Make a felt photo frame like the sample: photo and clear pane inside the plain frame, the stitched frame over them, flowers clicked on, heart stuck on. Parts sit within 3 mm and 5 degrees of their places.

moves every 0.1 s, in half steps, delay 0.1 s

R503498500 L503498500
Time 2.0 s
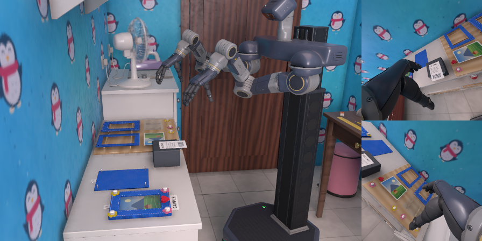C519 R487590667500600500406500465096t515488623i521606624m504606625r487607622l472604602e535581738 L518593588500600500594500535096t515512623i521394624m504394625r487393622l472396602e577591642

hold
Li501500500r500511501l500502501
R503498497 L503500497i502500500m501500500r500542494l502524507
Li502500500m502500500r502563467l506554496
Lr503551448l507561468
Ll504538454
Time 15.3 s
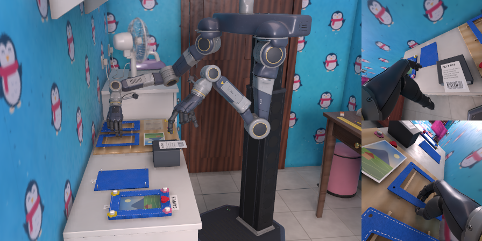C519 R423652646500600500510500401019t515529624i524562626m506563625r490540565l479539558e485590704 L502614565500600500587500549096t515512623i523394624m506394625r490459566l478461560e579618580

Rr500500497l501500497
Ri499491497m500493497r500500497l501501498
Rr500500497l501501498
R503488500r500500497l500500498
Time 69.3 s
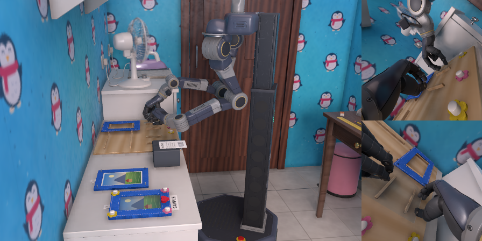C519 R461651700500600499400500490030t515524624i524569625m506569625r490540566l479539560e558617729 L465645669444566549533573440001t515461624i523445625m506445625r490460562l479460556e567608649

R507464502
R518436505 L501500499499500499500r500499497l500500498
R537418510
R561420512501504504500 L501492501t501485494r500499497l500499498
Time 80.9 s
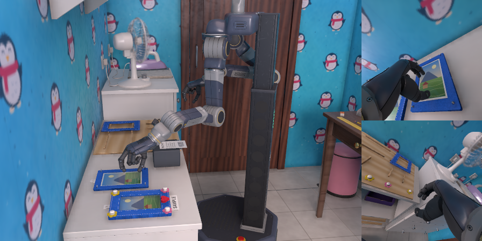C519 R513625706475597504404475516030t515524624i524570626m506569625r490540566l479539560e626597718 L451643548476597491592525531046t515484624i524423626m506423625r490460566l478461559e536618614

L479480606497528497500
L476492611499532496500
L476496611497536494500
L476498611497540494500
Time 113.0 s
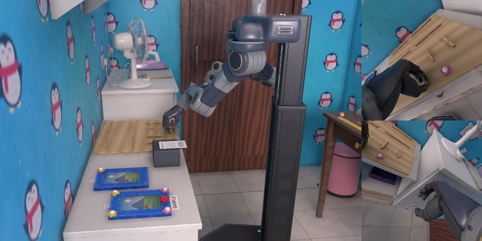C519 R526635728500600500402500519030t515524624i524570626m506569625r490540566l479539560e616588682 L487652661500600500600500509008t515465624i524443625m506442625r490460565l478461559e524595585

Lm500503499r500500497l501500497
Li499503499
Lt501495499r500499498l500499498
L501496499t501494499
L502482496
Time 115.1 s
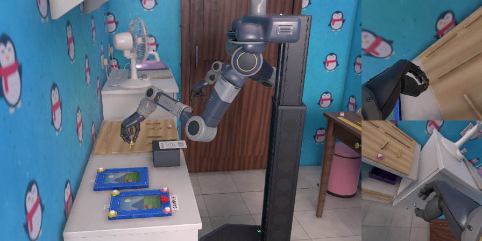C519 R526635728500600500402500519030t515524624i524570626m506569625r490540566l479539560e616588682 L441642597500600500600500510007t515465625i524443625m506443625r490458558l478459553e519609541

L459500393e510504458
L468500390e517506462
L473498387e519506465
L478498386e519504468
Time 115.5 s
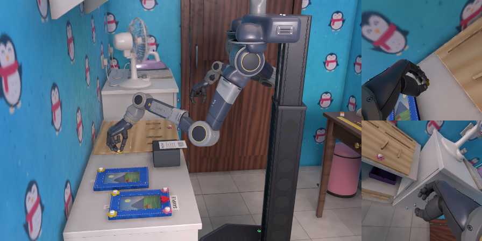C519 R526635728500600500402500519030t515524624i524570626m506569625r490540566l479539560e616588682 L432642573500600500600500510007t515465625i524443625m506443625r490458558l478459553e523610532

L481500386e516502471
L481500386e511500471
L481500386
L481500386
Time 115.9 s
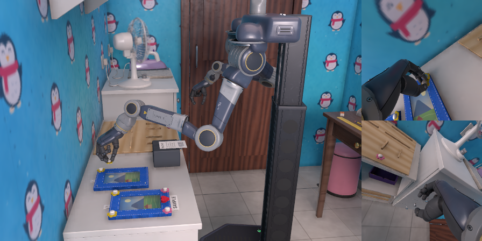C519 R526635728500600500402500519030t515524624i524570626m506569625r490540566l479539560e616588682 L427642549500600500600500510007t515465625i524443625m506443625r490458558l478459553e525610525

L482504391
L486512406
L488518429
L493524457
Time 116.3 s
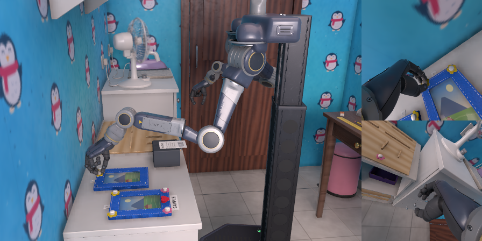C519 R526635727500600500402500519030t515524624i524570626m506569625r490540566l479539560e616588682 L423644527500600501600500510007t515465625i524443625m506443625r490458558l478459553e525608521

L499524482
L502514496
L501504499
hold
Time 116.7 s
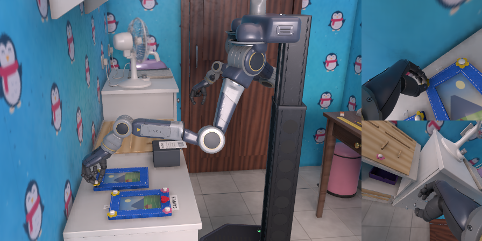C519 R526635728500600500402500519030t515524624i524570626m506569625r490540566l479539560e616588682 L422648523500600500600500510007t515465625i524443625m506443625r490458558l478459553e525609520

hold
L504500499500498500500
L509500497500496500500
L507500499t502492498m500503499r499500499l500500499
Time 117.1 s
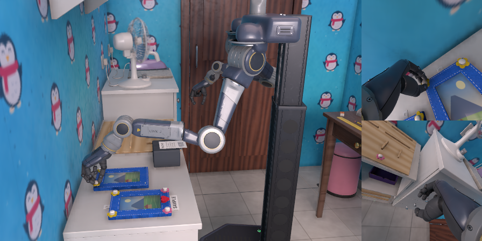C519 R526635728500600500402500519030t515524624i524570626m506569625r490540566l479539560e616588682 L423649523500600500599500511007t515465625i524443626m506443625r490458558l478459553e526609521

L504502499
L501504499
L501506499
L501506499
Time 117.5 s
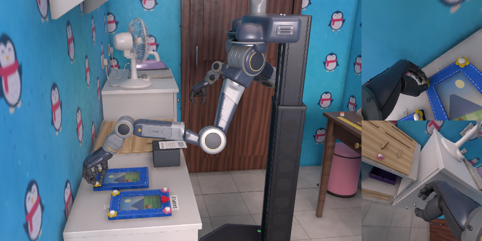C519 R526635728500600500402500519030t515524624i524570626m506569625r490540566l479539560e616588682 L423650523500600500599500512007t516465625i524442626m507442625r490458557l478459552e526609521

L501506499
L501508499
L503512500
L503516500
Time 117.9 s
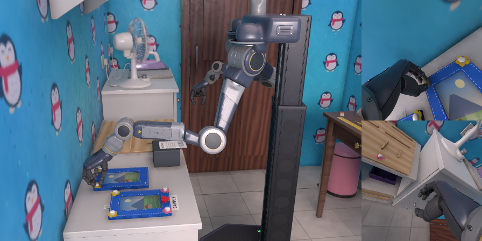C519 R526635728500600500402500519030t515524624i524570626m506569625r490540566l479539560e616588682 L423651523500600500599500512008t516465625i524442626m507442625r489458557l478459552e527609521

L503522500
L503524500
L503526500t500492498
hold
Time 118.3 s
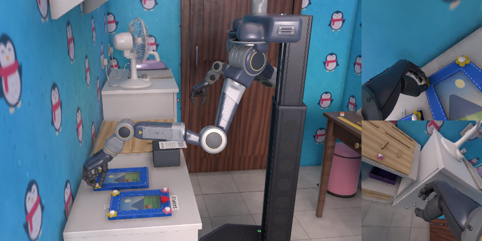C519 R527635728500600500402500519030t515524624i524570626m506569625r490540566l479539560e616588682 L423651523498600500599502512008t516467625i523444625m507443625r489458557l478459552e526609521

hold
L506514500
L506504500
L504496499
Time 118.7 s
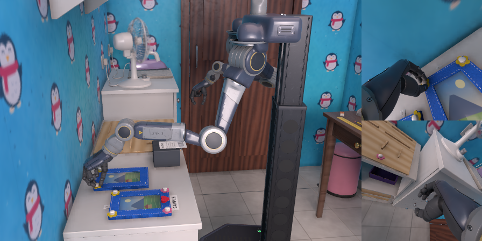C519 R526635728500600500402500519030t515524624i524570626m506569625r490540566l479539560e616588682 L423651523499600500599501512008t515466625i524443625m507443625r489458557l478459552e527609521

L503490500
L503490500
Li499505498
hold
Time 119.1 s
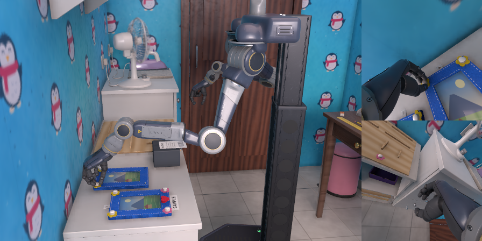C519 R526635728500600500402500519030t515524624i524570626m506569625r490540566l479539560e616588682 L423650523500600500599500512008t516465625i524443626m507442625r489458557l478459552e526609521

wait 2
L501500499t500494498i499504499
L501502499t500498500i500501500m500501500
Lt500501500i500499500m500499500
Lt500502500i500498500m500498500
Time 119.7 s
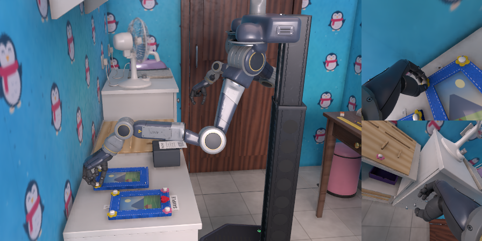C519 R526635728500600500402500519030t515524624i524570626m506569625r490540566l479539560e616588682 L423651523500600500599500512009t516466625i524442626m507442626r489458557l478459552e526609521

L503496500t500503500i500497500m500496500
L504482504t500504500i500496500m500495500
L507468513500502500500t500506500i500494500m500494500r500501504l500500502e499498493
L519460543500506500500l500500503
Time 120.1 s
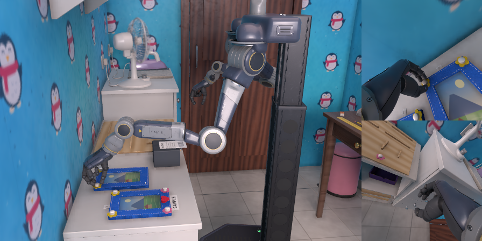C519 R526635728500600500402500519030t515524624i524570626m506569625r490540566l479539560e616588682 L424648524500600500599500511017t515470625i524438626m507437626r490458557l478459552e526609521

L532464574500512500500t500501499i500498500m500499500l500501504
L541478599500518500500t500502499i500497500m500497500r500500502l501502505
L545490609500520500500r500500502
L546496610500522500500l501501503
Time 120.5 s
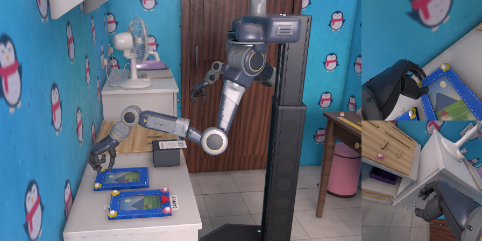C519 R526635728500600500402500519030t515524624i524570626m506569625r490540566l479539560e616588682 L430642541500600500600500501024t515473624i524434626m507433626r490459562l478461557e531612525

L546498610500524500500r500500502
L546500610501526499500r500500502
L546500610501528499500e504502510
L545498609500530500500r500500502
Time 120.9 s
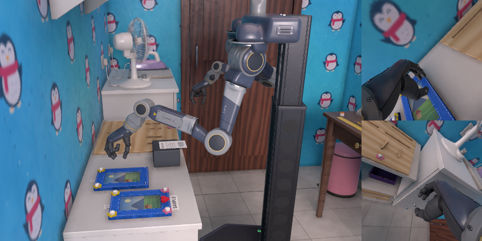C519 R526635728500600500402500519030t515524624i524570626m506569625r490540566l479539560e616588682 L442642569500600500598500480027t515474624i524433626m507432626r490459565l479461559e534614529

L545498609500530500500r500501501
L546498610501532499500
L545498609501532499500
L545498609501532501500
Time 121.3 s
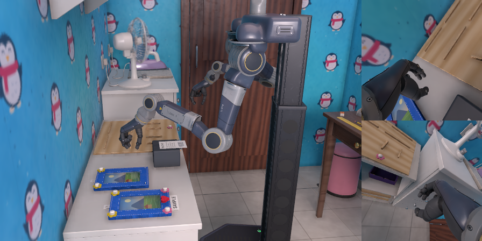C519 R526635728500600500402500519030t515524624i524570626m506569625r490540566l479539560e616588682 L450641590500600500592500460027t515474624i524433626m507432626r490460566l479461559e531613532

L545498609501532501500
L545498609500532500500
L545498609500532500500e455480526
L545498609503532500500e454478530
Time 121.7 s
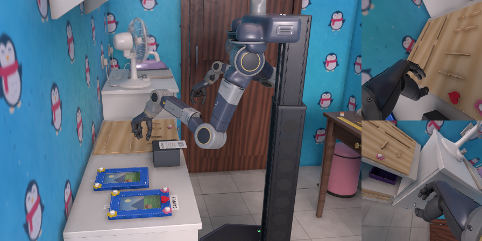C519 R526635728500600500402500519030t515524624i524570626m506569625r490540566l479539560e616588682 L460641614500600499579500439027t515474624i524433626m507432626r490460566l479461559e523610538

L545498609503530500500
L547498607500528500500
L547498607500528500500
L545498609503528500500
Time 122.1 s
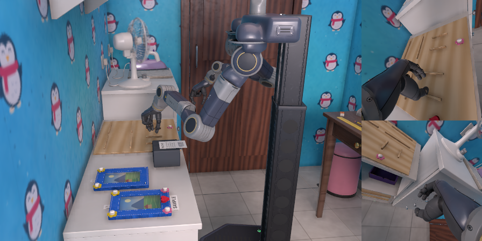C519 R526635728500600500402500519030t515524624i524570626m506569625r490540566l479539560e616588682 L469641638500600499564499423027t515474624i524432626m507432626r490460566l479461559e514604549

L545496609503526500500
L545496609501522501500
L544500607501520501500
L542508600501518499500
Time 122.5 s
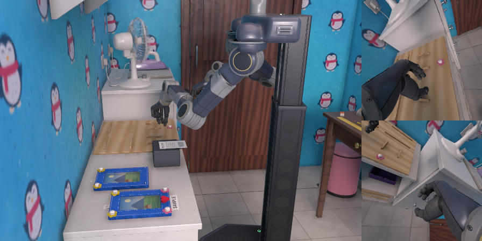C519 R526635728500600500402500519030t515524624i524570626m506569625r490540566l479539560e616588682 L479641663499600499548499412027t515474624i524432626m507432626r490460566l479461559e510596566

L537516589501514499500
L524524557501508501500
L512526524
L504518504503500500500
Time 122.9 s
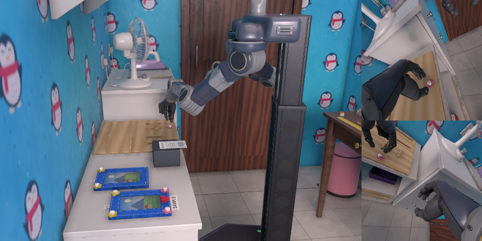C519 R526635728500600500402500519030t515524624i524570626m506569625r490540566l479539560e616588682 L486646680500600499540499408027t515474624i524432626m507432626r490460566l479461559e512590579

hold
L499500496
hold
hold
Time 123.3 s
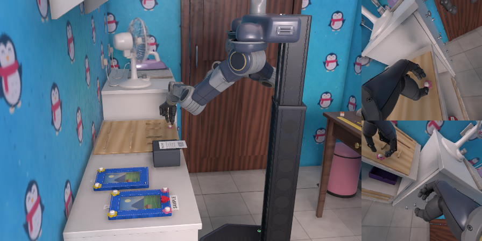C519 R526635728500600500402500519030t515524624i524570626m506569625r490540566l479539560e616588682 L486647680500600500540500408027t515474624i524432626m507432626r490460566l479461559e512591579

hold
L497510497
L496522496500502500500t500497500i500505500m500505500
L497524497t500496501i500506500m500506500
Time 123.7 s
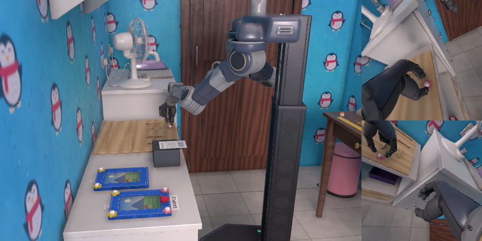C519 R526635728500600500402500519030t515524624i524570626m506569625r490540566l479539560e616588682 L485650680500600500539500408026t515474624i524433626m507433626r490460566l479461559e513591579

L500518497i500506500m500506500
L501508499t500496500i500506500m500506500
Lt500494500i500506500m500506500
Lt500494500i500506500m500506500
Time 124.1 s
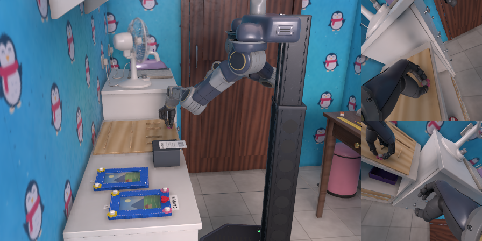C519 R526635728500600500402500519030t515524624i524570626m506569625r490540566l479539560e616588682 L485652680500600500539500408013t515469625i524441626m507441626r490460566l479461559e513591580

Lt500499500i500501500m500506500
L502500496t500500499
Lt500493498i499504499m499503498
Lt500489497i499506498r500500497l501500498
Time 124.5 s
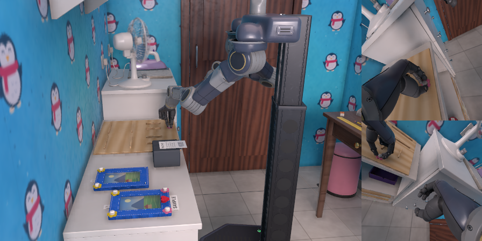C519 R526635728500600500402500519030t515524624i524570626m506569625r490540566l479539560e616588682 L485652680500600500539500408009t515469625i524443626m507445626r490460566l479461559e513591580

Lt500491498i499504499m500500499
Lm500501499r500500497l501500497
Lm500502499r500499497
Ll500499498
L501500499m500503499
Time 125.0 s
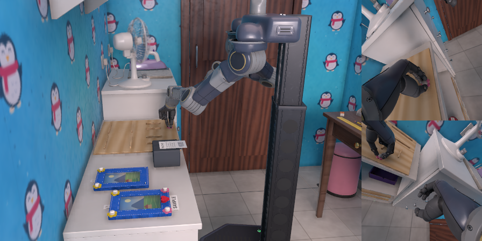C519 R526635728500600500402500519030t515524624i524570626m506569625r490540566l479539560e616588682 L485652679500600500539500408007t515466625i524444626m506444625r490459561l479460556e513591580

L501498499r500499499l500499499
L501484499e492494497
L499470493i499504499r500499499l500499499e486494491
L488456467t501493498r500500499
L476454437l500500499
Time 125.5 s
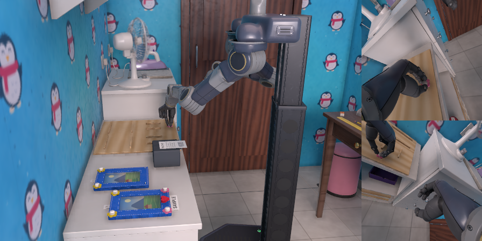C519 R526635728500600500402500519030t515524624i524570626m506569625r490540566l479539560e616588682 L485648678500600500539500408007t515466625i524444626m506444625r490458560l478459555e511591576

L466468411t501492498i499505498r500500499
L459484396500500500500m500503498r500499498l500500499
L456494390
L455496391l501499499e504528419
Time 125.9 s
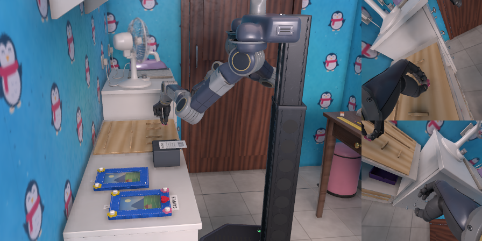C519 R526635728500600500402500519030t515524624i524570626m506569625r490540566l479539560e616588682 L476642659500600500540501408007t515466624i524444626m506444625r490458558l478459553e509599558

L455498391e508522424
L456500390e515520428
L458500391
L456500393
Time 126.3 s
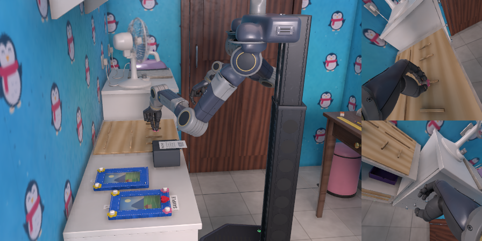C519 R526635728500600500402500519030t515524624i524570626m506569625r490540566l479539560e616588682 L466642635500600500539501408007t515466625i524444626m507444625r490458558l479458553e513604542

L455498391
L456498390500498500500
L456498390
L459498390
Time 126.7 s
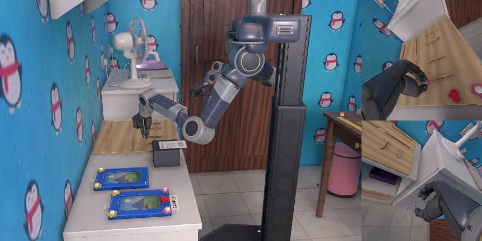C519 R526635728500600500402500519030t515524624i524570626m506569625r490540566l479539560e616588682 L456642612499600501540501408006t515466625i524444626m507444625r490458558l479458553e518607531

L468500387e514500457
L479500385
L499498385
L520498387
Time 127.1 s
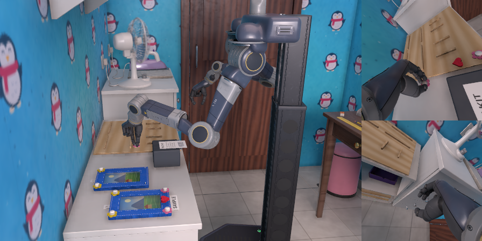C519 R526635728500600500402500519030t515524624i524570626m506569625r490540566l479539560e616588682 L450642587499600501540501408006t515466625i524444626m507444625r490458558l479458553e524608522

L538500392
L551504400
L548512419
L537520440
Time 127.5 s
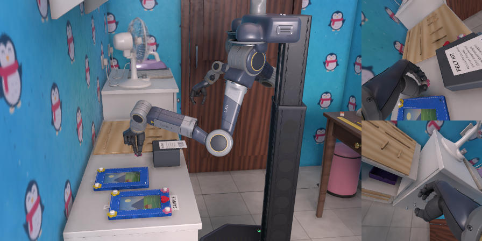C519 R526635728500600500402500519030t515524624i524570626m506569625r490540566l479539560e616588682 L458642565499600501540501409006t515466625i524444626m507445625r490458558l479458553e539613521

L522526465
L510526485
L503516494
L501506499
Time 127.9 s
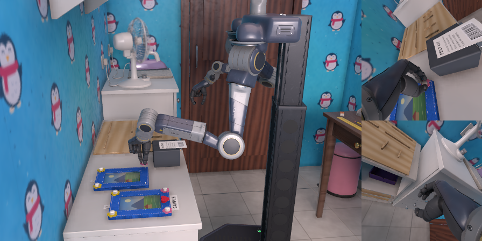C519 R526635728500600500402500519030t515524624i524570626m506569625r490540566l479539560e616588682 L462648558500600501540501408007t515466625i524444626m507444625r490458558l479458553e543615523

hold
hold
L506500500
L508504500499500499500
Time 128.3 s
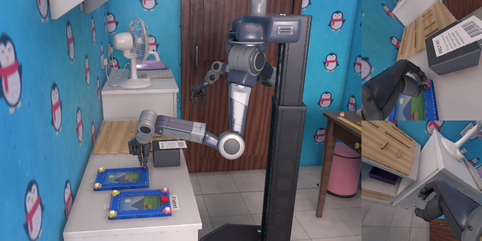C519 R526635728500600500402500519030t515524624i524570626m506569625r490540566l479539560e616588682 L462648559500600500540500408007t515466625i524444626m507444625r490458558l479458553e543615523

hold
L504504499
L501504499
L501506499
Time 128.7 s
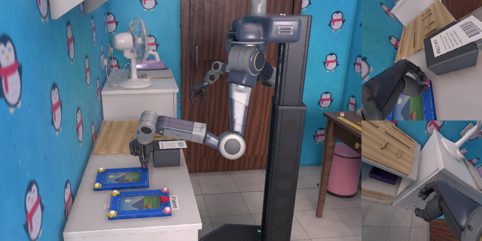C519 R526635728500600500402500519030t515524624i524570626m506569625r490540566l479539560e616588682 L463649559500600500540499408007t515466625i524444626m507444625r490458558l479458553e544615523

L501506499t502491498i499506498m499502500l500500499
L501508499
L501510499
L501512499t502493498i499505498
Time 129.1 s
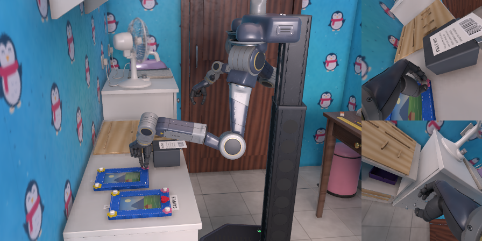C519 R526635728500600500402500519030t515524624i524570626m506569625r490540566l479539560e616588682 L463651559500600500540500408007t515466625i524444626m506444626r490458558l478459552e544615524

L501516499l500501501
L503520500r500500501
L503524497t502491498
Lt501489497m500502499r499500500
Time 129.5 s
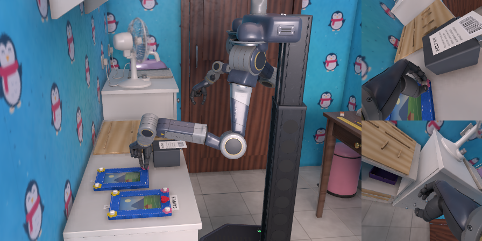C519 R527635728500600500402500519030t515524624i524570626m506569625r490540566l479539560e616588682 L463651559499600500540501408008t514468625i524445625m506445625r490458558l478459553e544615524

L503524497r500500499
L503522497l501499499
L503514497
L504504496
L503496497
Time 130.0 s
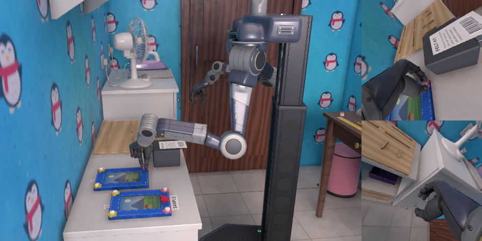C519 R526635728500600500402500519030t515524624i524570626m506569625r490540566l479539560e616588682 L463651559500600500540500408007t514467625i524444625m506445625r490458558l479459552e544616524

L503490497
L503490500
L503492500t501492498m500504498
hold
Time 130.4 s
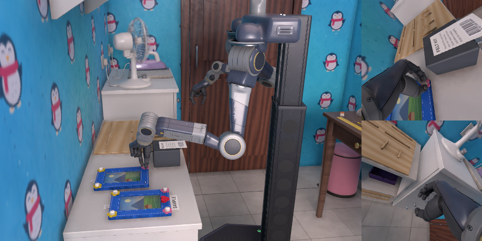C519 R526635728500600500402500519030t515524624i524570626m506569625r490540566l479539560e616588682 L463650559500600500540500408007t514467625i524444625m506444625r490458558l479459552e544615524

Li499505498
R500500497i500499500
R493500484500498500500t500504499i499497499m500498499r500500499l500500499 L501502499
R483500467t500502500i500498500m500498500r500501500l501500500 Lt501494499i499504499m500503499
R468500445500494500500t500503500i500498500m500498500r500500499l500500499 L500504497t500498500i500501500m500501500
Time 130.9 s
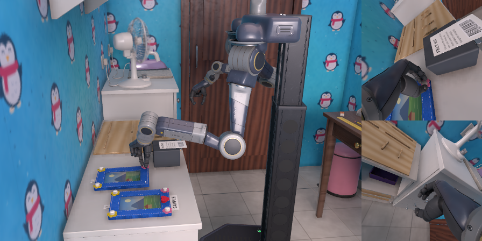C519 R524635724500600500402500519027t515526624i523568625m506568625r490540566l479539559e616589681 L463650559500600500540499408007t514467625i524444625m506445625r490458558l479459552e544615524

R455502424500490500500t500505499i500497499m500498499r500500497l500500498 Lt500501500i500499500m500499500
R446502411500488500500t500499500i500501500m500500501r500500501l500500501 Lt500502500i500498500m500498500
R442502406500486500500i500501500m500501500r500500501l500500501 L503496497t500503500i500497500m500496500
R442504404500484500500t500497501m500501501 L503482494t500504500i500496500m500495500
